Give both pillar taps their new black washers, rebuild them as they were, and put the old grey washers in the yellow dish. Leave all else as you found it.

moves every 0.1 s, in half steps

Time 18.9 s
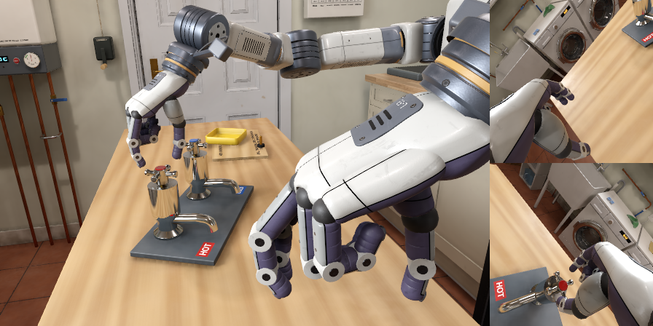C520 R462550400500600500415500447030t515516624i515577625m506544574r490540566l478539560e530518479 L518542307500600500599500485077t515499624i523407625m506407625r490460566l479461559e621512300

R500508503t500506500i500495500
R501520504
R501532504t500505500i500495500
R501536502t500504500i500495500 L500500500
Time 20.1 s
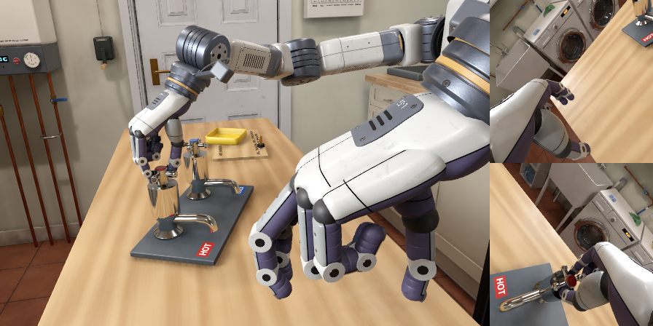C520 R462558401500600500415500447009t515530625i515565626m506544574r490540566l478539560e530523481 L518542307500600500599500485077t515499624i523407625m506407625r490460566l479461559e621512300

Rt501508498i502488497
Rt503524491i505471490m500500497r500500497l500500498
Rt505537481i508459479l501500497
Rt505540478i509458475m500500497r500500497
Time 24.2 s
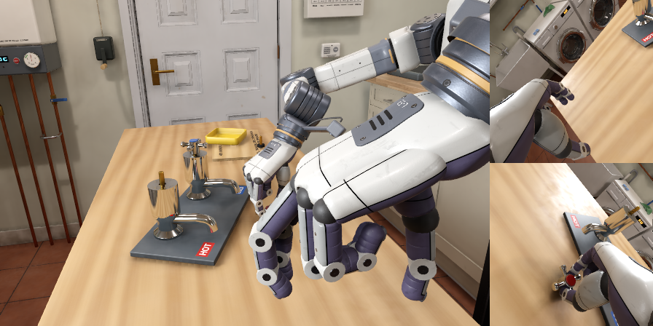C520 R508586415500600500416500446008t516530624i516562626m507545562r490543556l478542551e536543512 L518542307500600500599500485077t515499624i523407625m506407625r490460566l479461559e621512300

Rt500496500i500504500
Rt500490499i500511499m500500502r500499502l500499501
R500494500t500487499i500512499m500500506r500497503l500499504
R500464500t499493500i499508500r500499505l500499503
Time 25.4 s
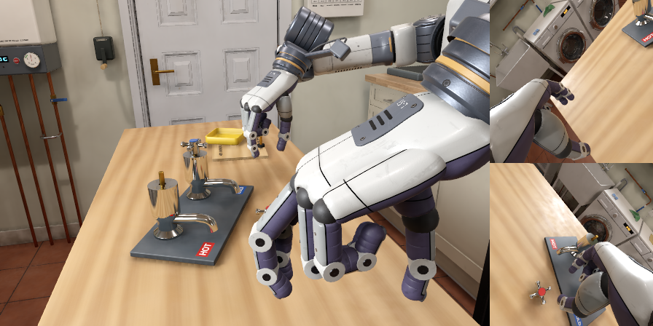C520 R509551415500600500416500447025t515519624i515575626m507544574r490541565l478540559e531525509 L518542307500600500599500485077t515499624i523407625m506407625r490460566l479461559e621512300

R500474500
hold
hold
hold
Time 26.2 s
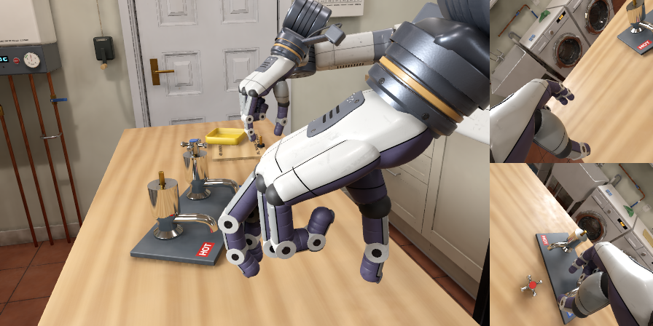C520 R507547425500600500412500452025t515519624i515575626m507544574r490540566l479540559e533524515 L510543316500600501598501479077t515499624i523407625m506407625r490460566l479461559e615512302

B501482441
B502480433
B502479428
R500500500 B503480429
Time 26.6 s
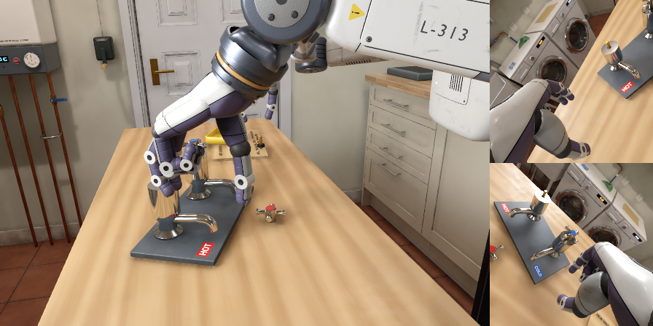C520 R504547461500600500405500470025t515519624i515575626m507544574r490540566l479540559e547524543 L485543354500600500591500460077t515499624i523407625m506407625r490460566l479461559e587512318

B505482435
B505484444
B504488455
B503492470
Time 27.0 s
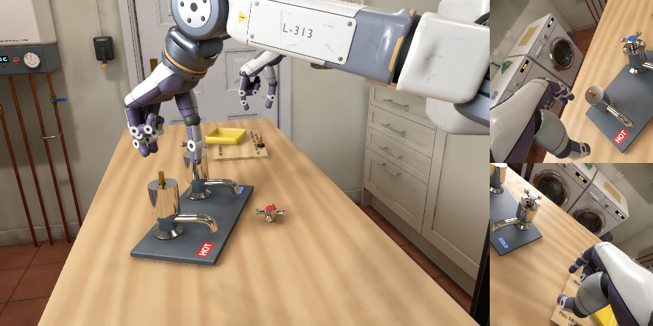C520 R505547489500600499401500485025t515519624i515575626m507544574r490540566l479540559e562524564 L470542386500600500584500446077t515499624i523407625m506407625r490460566l479461559e564512336

B501497486
hold
hold
hold
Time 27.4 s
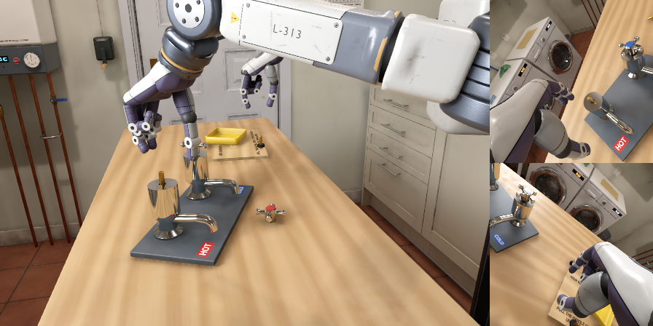C520 R506547490500600500401500486025t515519624i515575626m507544574r490540566l479540559e565524566 L470543387500600500584500445077t515499624i523407625m506407625r490460566l479461559e561512338

hold
hold
hold
hold
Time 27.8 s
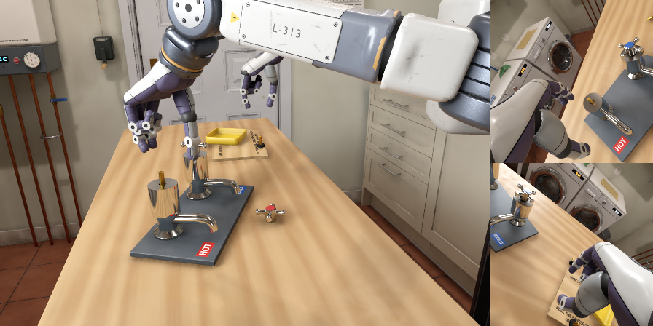C520 R506547491500600500401500486025t515519624i515575626m507544574r490540566l479540559e564524566 L470542388500600500584500445077t515499624i523407625m506407625r490460566l479461559e561512338

hold
hold
hold
L494506509500486500500
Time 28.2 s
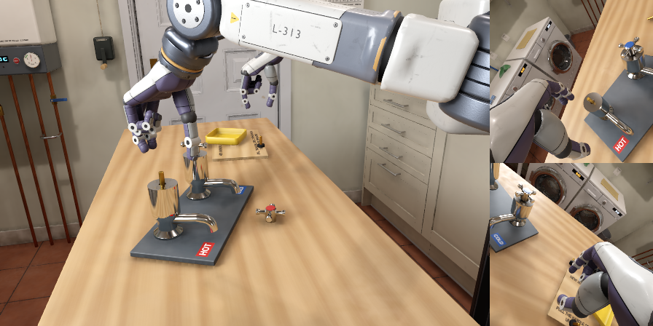C520 R506547490500600500401500486025t515519624i515575626m507544574r490540566l479540559e564524566 L469542388500600500584500445077t515499624i523407625m506407625r490460566l479461559e561512338

L487514520500472500500
L483524533500456500500
L476530541500446500500
L474532545500438500500
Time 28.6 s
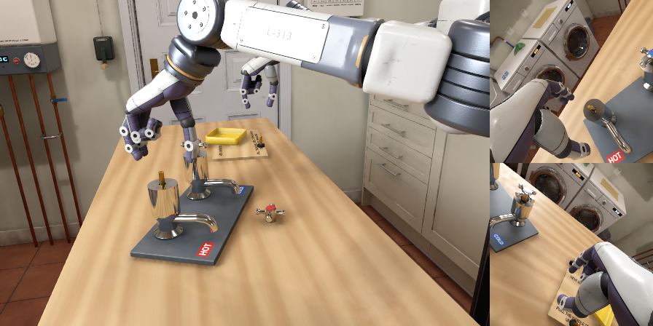C520 R506547490500600500401500486025t515519624i515575626m507544574r490540566l479540559e564524566 L466547394500600500596500473077t515499624i523407625m506407625r490460566l479461559e558513341

L474532545500438500500
L481524537500448500500
L485518526500462500500
L491510514500478500500
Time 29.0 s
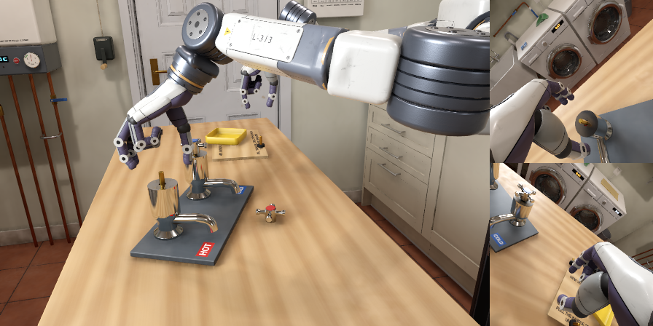C520 R506547490500600500401500486025t515519624i515575626m507544574r490540566l479540559e564524566 L462552401500600500600500504077t515499624i523407625m506407625r490460566l479461559e550514347

hold
hold
hold
L500510497t500495500i500505500m500505500
L500522497
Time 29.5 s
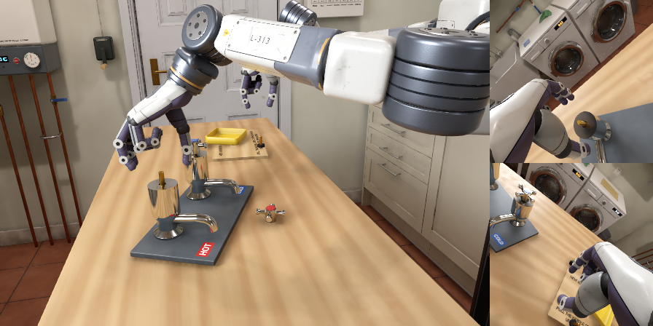C520 R506547490500600500401500486025t515519624i515575626m507544574r490540566l479540559e564524566 L462552401500600500600500506075t515498624i523408625m506408625r490460566l479461559e549514348

L500540497t500495500i500505500m500505500
L502548499t500495500i500505500m500505500e503510498
L502550499i500505500m500505500e502510499
L500544500t500496500i500505500m500505500e502506499
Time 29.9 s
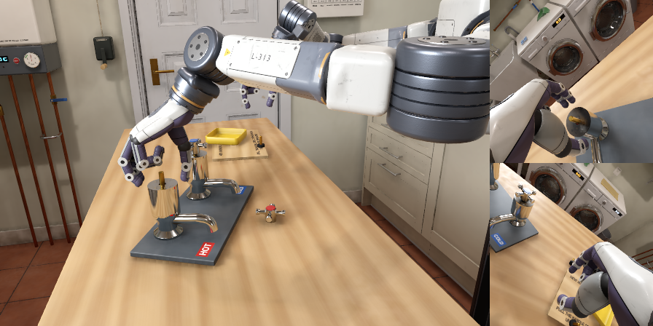C520 R506547490500600500401500486025t515519624i515575626m507544574r490540566l479540559e565523566 L462560401500600500600500506061t515491624i523415625m506415625r490460566l479461559e550516347

L500536500t500496500i500505500m500505500
L500522500t500496500i500505500m500505500
L500512500t500496500i500505500m500505500
Lt500496500i500505500m500505500
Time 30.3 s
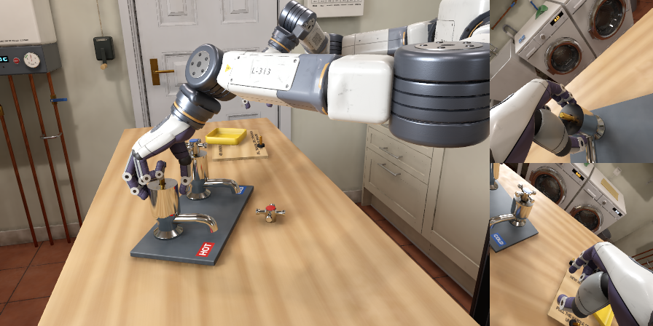C520 R506547490500600500401500486025t515519624i515575626m507544574r490540566l479540559e565524566 L462566401500600500600500506050t515487624i523421625m506421625r490460566l479461559e550517347

Lt500496500i500505500m500505500
Lt499500500i501500500m501500500
Lt500494499i500502499m500502499r500500499
Lt501489498i499505499m500504498r500500497l500500497
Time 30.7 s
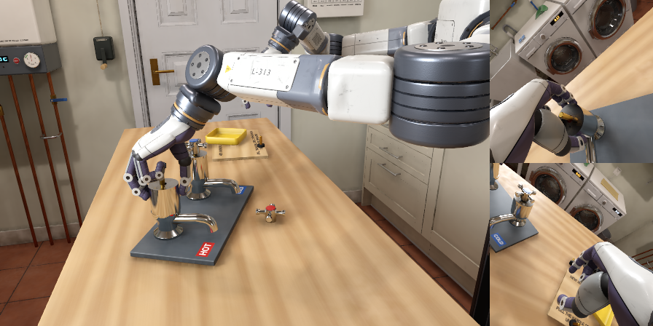C520 R506547490500600500401500486025t515519624i515575626m507544574r490540566l479540559e565524566 L462566401500600500600500506048t515486624i524423625m506423625r490460566l479461559e550517347

Lt501485498i499507499m500507498l501500497
Lr500500497
Lt501486498i499508499m500508498r500500497l501499498
L500478500m500508499l501500498
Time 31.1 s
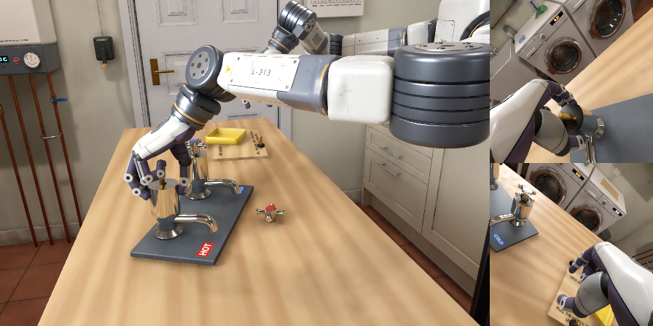C520 R506547490500600500401500486025t515519624i515575626m507544574r490540566l479540559e565524566 L462566401500600500600500506045t515484624i524424625m506424625r490460562l479460556e550517347

L500444500r500500497l500500498
L500410500l500500498
L500396500r500499497l500500498
L514410495
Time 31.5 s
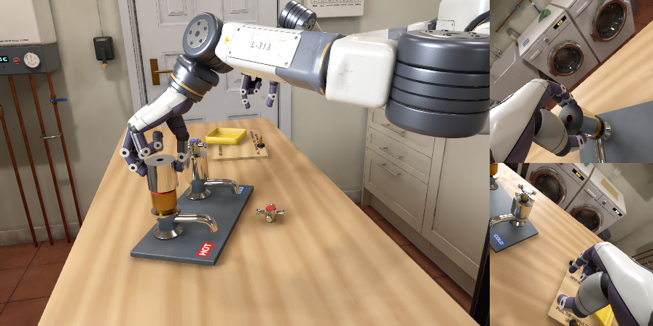C520 R506547490500600500401500486025t515519624i515575626m507544574r490540566l479540559e565524566 L462552400500600500600500506045t515484624i524424625m506424625r490460559l479460553e549514347

L540442487500496500500r500499498l500499498
L575484473500494500500
L604520461500490500500
L619550455499490498500r499499499l500499499
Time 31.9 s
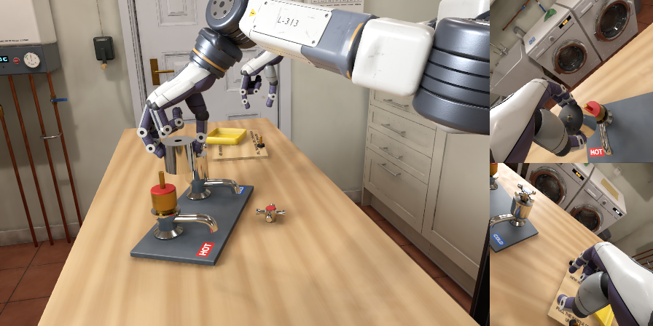C520 R506547490500600500401500486025t515519624i515575626m507544574r490540566l479540559e565524566 L474546396499600500600501510045t516484624i524424625m506424625r490459557l478459552e558512340

L620570456499490498500
L609588462502490499500
L594604469502488499500r500498499
L572610476502490499500
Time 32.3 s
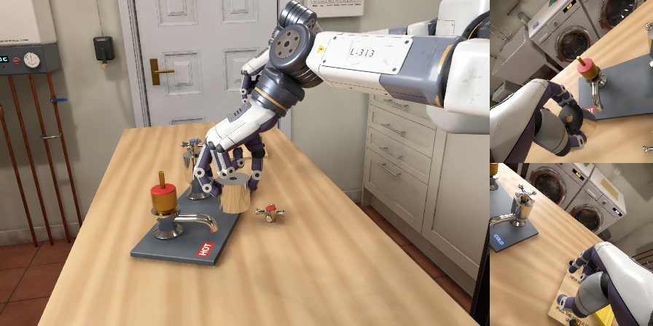C520 R506547490500600500401500486025t515519624i515575626m507544574r490540566l479540559e565524566 L495562389499600500599501517045t516484624i524424625m506424625r490458556l478458551e576514330

L546604485499492498500
L522586493499494498500
L508560497
L502534499
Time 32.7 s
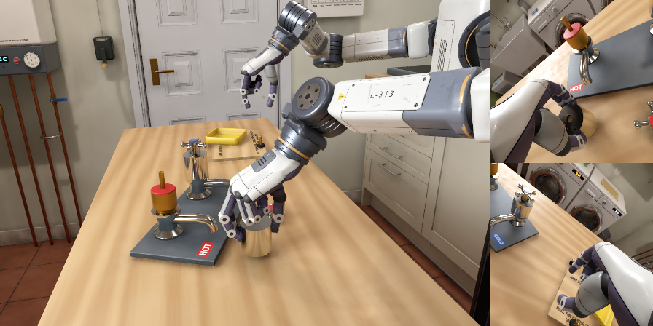C520 R506547490500600500401500486025t515519624i515575626m507544574r490540566l479540559e565524566 L502579386500600500598500521045t516484624i524424625m506424625r490457556l478458551e580515329

L500514500
hold
hold
hold
L499500498500498500500t501489499i500505500m500505499
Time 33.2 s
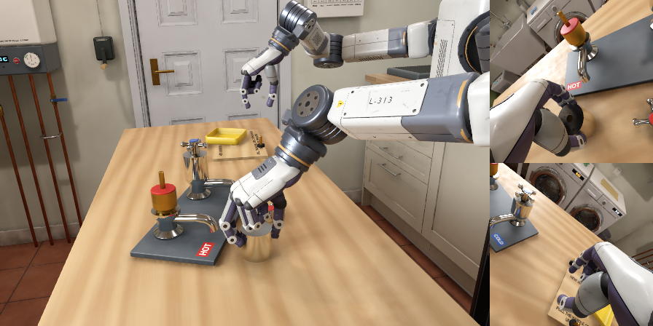C520 R506547490500600500401500486025t515519624i515575626m507544574r490540566l479540559e565524566 L502581386500600500598500521045t516485624i524424625m506425625r490457556l478458551e579515329

Lt500496500i500502500m500502500
L500500500t500501500i500499500m500499500
L498496501t500503500i500497500m500497500
L500470500t500505500i500495500m500495500
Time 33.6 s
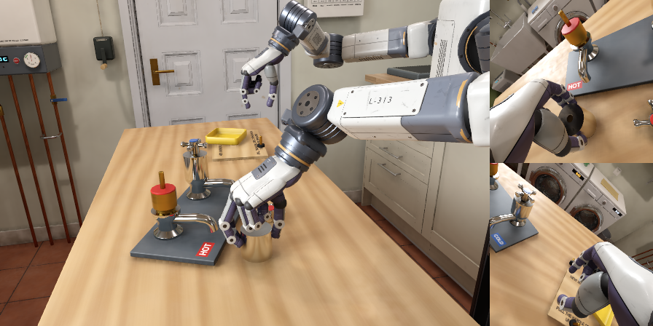C520 R506547490500600500401500486025t515519624i515575626m507544574r490540566l479540559e565524566 L502581386500600500598500522049t516487624i524422625m506423626r490457556l478458551e579516329

L498440501500508500500t500511500i500489500m500487500r500502504l500501504
L486424505500540500500t500508500m500489500l500501503
L474424509500572500500t500504500m500494500r500502507l501502506
L458432514500592500500r500500504l501501503
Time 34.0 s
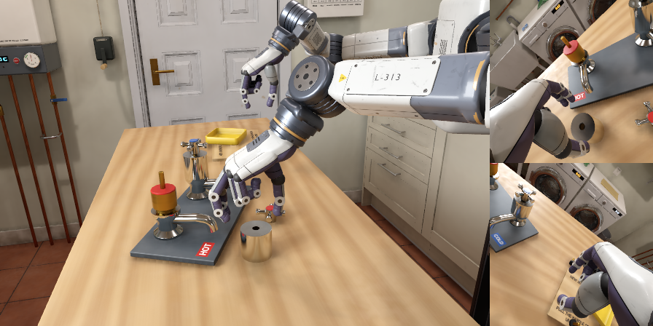C520 R506547490500600500401500486025t515519624i515575626m507544574r490540566l479540559e565524566 L499568387500600500600500499069t515496624i524412625m507411626r490459560l478460555e583513328

L448442517500596500500r500500504l500500503
L439450522501596502500l500500502
Re499500498 L434456522501596502500r500500502l501501502e432502526
L431460525501596502500r500500502l501500501e411500538
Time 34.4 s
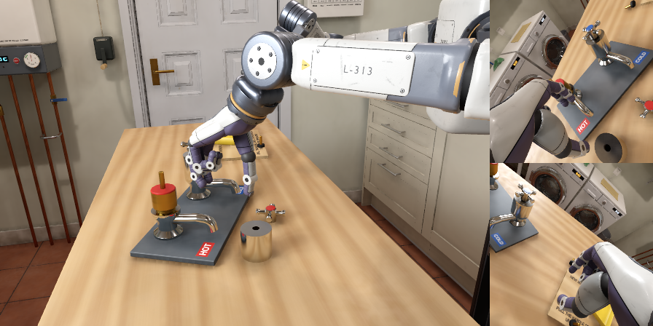C520 R506547490500600500401500486025t515519624i515575626m507544574r490540566l479540559e564524566 L489558391500600500581500441069t515496624i524411625m507411626r490459564l478461558e575514331

L425462527500602500500l500500501e388498558
L422468529500606500500r500501501l500500501
L423474528501602502500
L429480526501592502500
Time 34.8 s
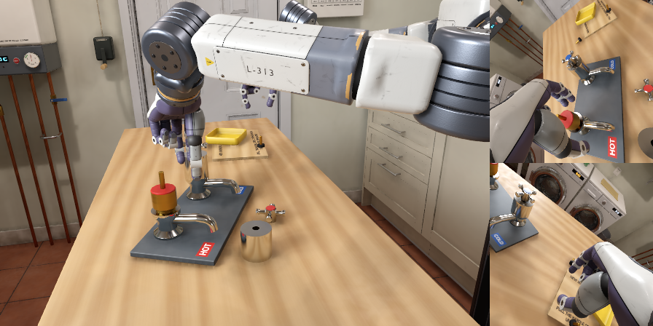C520 R506547490500600500401500486025t515519624i515575626m507544574r490540566l479540559e564524566 L474552396500600500526500403069t515495624i524411625m507411626r490460566l479461560e552514345

L439490522498580501500
L451500518498570501500
L458512514498562501500
L472514509498544501500
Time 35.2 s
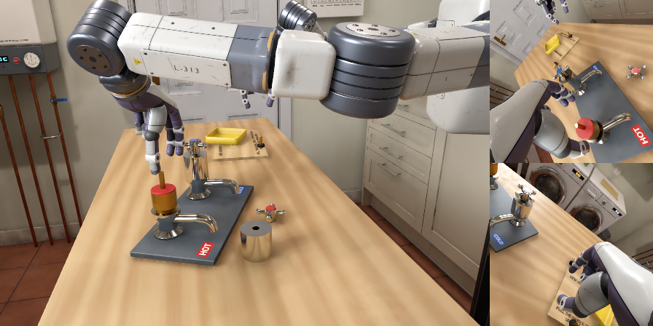C520 R506547490500600500401500486025t515519624i515575626m507544574r490540566l479540559e564524566 L464551400500600501477501403069t515495624i524411625m507411626r490460566l479461560e533513368

hold
hold
L501500494500500500500
hold
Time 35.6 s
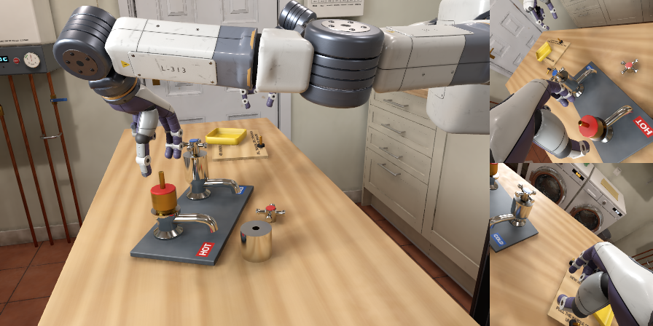C520 R506547490500600500401500486025t515519624i515575626m507544574r490540566l479540559e564524566 L462552401500600500468500405069t515495624i524411625m507411626r490460566l479461560e530512375

hold
hold
L498512501t500495500i500505500m500505500
L499524498
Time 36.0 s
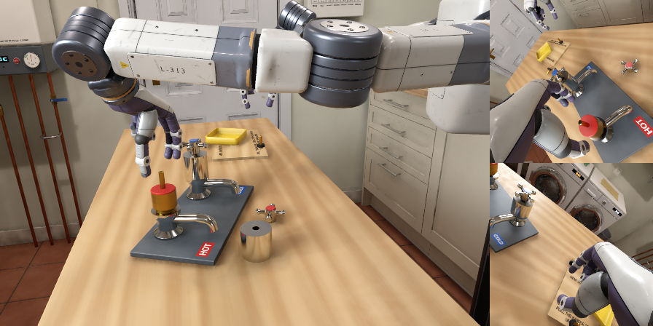C520 R506547491500600500401500486025t515519624i515575626m507544574r490540566l479540559e564524566 L462552401500600500468500405067t515495624i524413625m506413626r490460566l479461560e530512376

L499542498t500495500i500505500m500505500
L500550500t499495500i500505500m500505500
L500554500i500505500m500505500
L500548500t500496500i500505500m500506500e505516496
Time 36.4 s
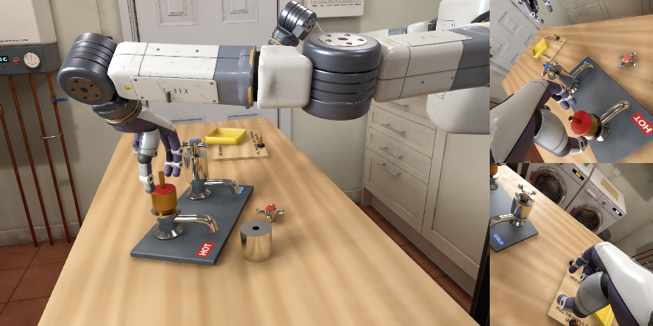C520 R506547490500600500401500486025t515519624i515575626m507544574r490540566l479540559e564524566 L462561401500600500468500405053t515488624i524420625m506420626r490460566l479461560e530516375

L500538500t500496500i500505500m500506500
L500524500t500496500i500505500m500506500
L500512500t500496500i500505500m500506500
Lt500496500i500505500m500506500
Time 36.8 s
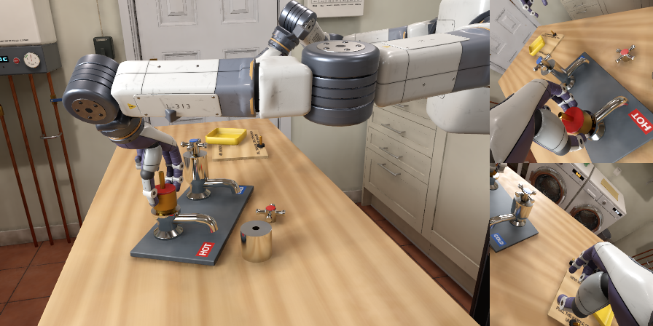C520 R506547490500600500401500486025t515519624i515575626m507544574r490540566l479540559e565524566 L462567401500600500468500405042t515484624i524426625m506427626r490460566l479461560e530518376

Lt500496500i500505500m500506500
L500500500t500499500i500505500m500501499
Lt500501500i500502500
Lt501491499i499503499m500505498r500500499l500500499
Lt501483497i499506499m500509498r500500497l501500497
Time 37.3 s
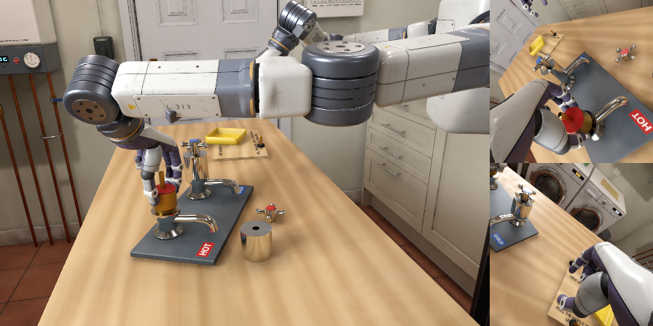C520 R506547490500600500401500486025t515519624i515575626m507544574r490540566l479540559e565524566 L462567401500600500468500405036t515481624i524430625m506430625r490460565l478461559e530518376

Li499507498
Lt501484497i499508498m499509498r500500497l501499497
L500500500498482501500t502477495i499511497m499513496r500500497l501500497
L500500500498452501500t502474493i498513497m499514495r500500497l500500498
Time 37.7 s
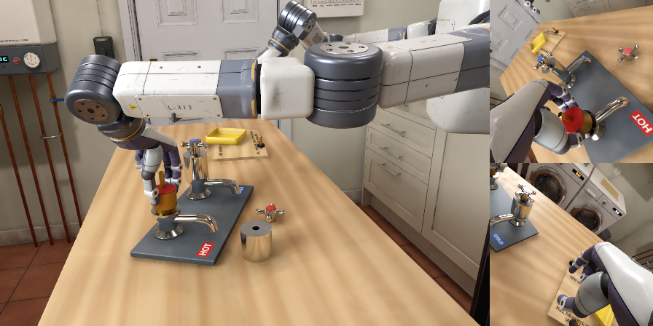C520 R506547491500600500401500486025t515519624i515575626m507544574r490540566l479540559e565524566 L462567401500600500475500403034t515480624i524431625m506432625r490460561l479461555e531518374

L500500497500420500500t503471492i498513497m500514495r500500497l500500498
L500500497500394500500t503470491i498514496r500500497l500500498e576500385
L500500497500384500500t504465488i498517495m500517493l500499498
L502500499501390502500t504464487i498518494m500518492r500499498l500499498
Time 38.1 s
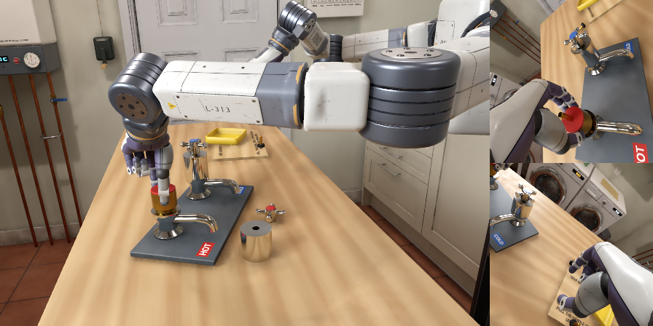C520 R506547490500600500401500486025t515519624i515575626m507544574r490540566l479540559e564524566 L461567401500600499541499409033t514480624i524431625m506431625r490460558l479460553e543519354

L503500500503400500500
L503500500502406499500m499519492l500499499
L501498502500408500500r499499499
L502498503500410500500
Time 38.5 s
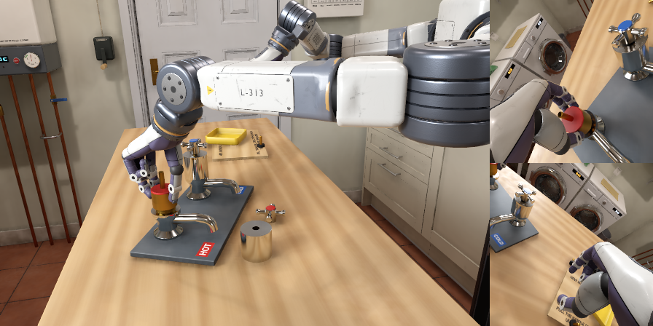C520 R506547490500600500401500486025t515519624i515575626m507544574r490540566l479540559e564524566 L462567400500600500586500450033t513479624i525431625m506431625r490459557l478459551e552516345

L502500503500408500500
L501500502500404500500r500498499
L502500503499398498500
L501500504499386498500
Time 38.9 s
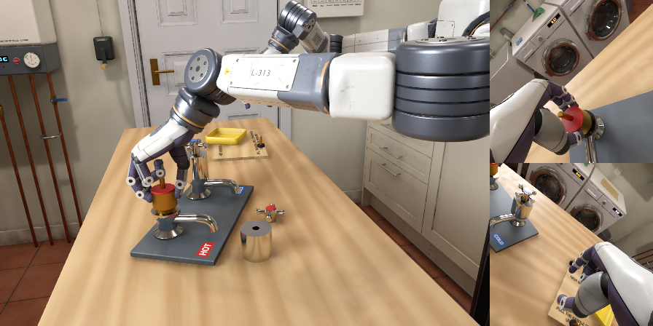C520 R506547490500600500401500486025t515519624i515575626m507544574r490540566l479540559e564524566 L462567400500600501599500512033t513479624i524431625m505431625r490457556l478459551e550516347

L501500504499376498500e438498564
L501500504499370498500
L500500503499366498500t507465488e425498597
L498500504499366498500
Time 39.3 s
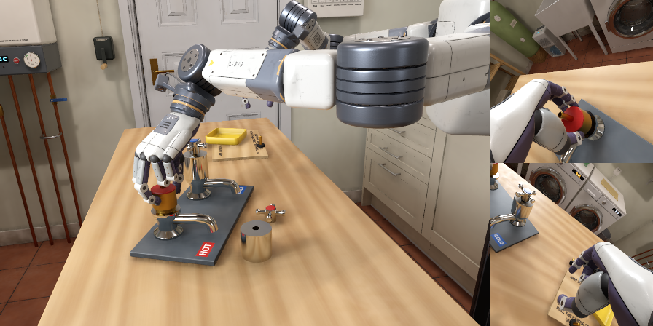C520 R506547490500600500401500486025t515519624i515575626m507544574r490540566l479540559e564524566 L462567400499600501556499583033t514479624i524431625m505432625r490457556l478459551e538516360

L499500506498366497500e436500614
L499502506499366496500e442482619
Re502496503 L499502506499370496500e450462623
Re502496503 L498500504499384498500e463464616
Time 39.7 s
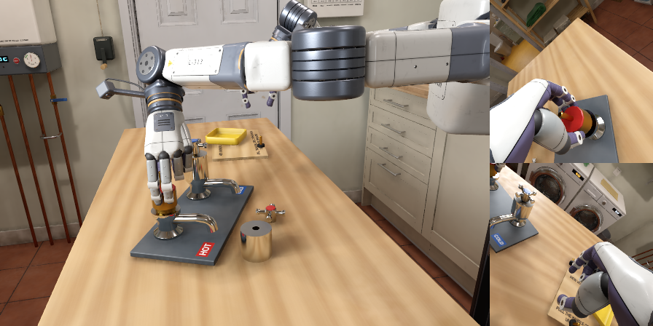C520 R506547490500600500401500486025t515519624i515575626m507544574r490540566l479540559e564524566 L462567400500600500474500596033t515479624i524431625m505432625r490457556l478459551e527513382

L498500504497404500500e473480601
L495500504500440500500
hold
L497500502i497520494m500518493
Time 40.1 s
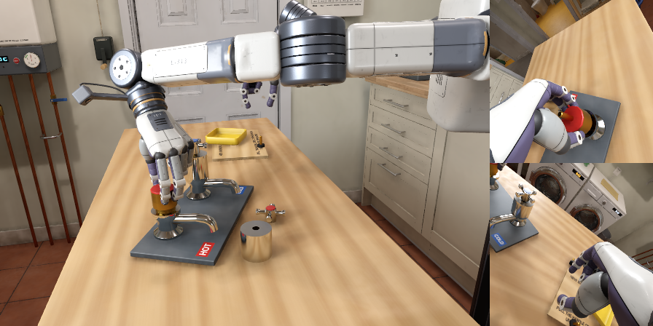C520 R506547490500600500401500486025t515519624i515575626m507544574r490540566l479540559e565523567 L462566401500600500442500582033t515479624i524430625m505432625r490457556l478459551e524510394

hold
hold
L497502500
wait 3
L497500502500502500500t503478494i498512497m500511496
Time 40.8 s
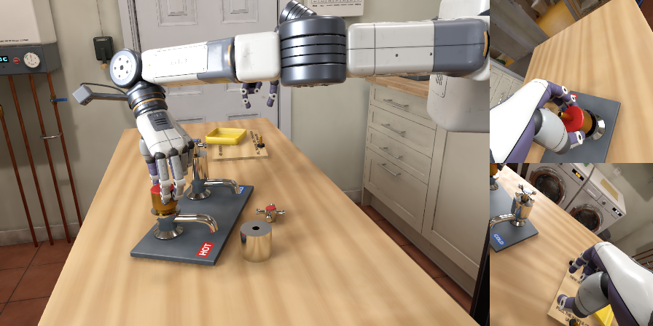C520 R506547490500600500401500486025t515519624i515575626m507544574r490540566l479540559e565523567 L462567401500600500442500582033t515479624i524430625m505432625r490457556l478459551e524510394

L497500502500508500500t500496500i500502500m500502500
L497500502500534500500t500502500i500498500m500498500
L496500501500566500500t500504500i500497500m500497500e512474446
L496500501500598500500t500507500i500494500m500493500r500501501l500501501
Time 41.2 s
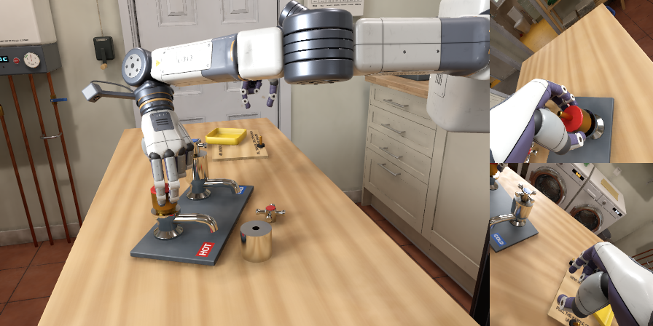C520 R506547490500600500401500486025t515519624i515575626m507544574r490540566l479540559e565523567 L462567401500600500467500594040t515482624i524426625m505427626r490457556l478459551e525509389

L497498500500620500500t500504500i500494500m501494500r500501502l500501504
L500498500500630500500t500501500m501496499r500502506l500501503e545470393
L503500500500632500500i499500500m501499499r500501504l501501506
L503500500500630500500t500498500
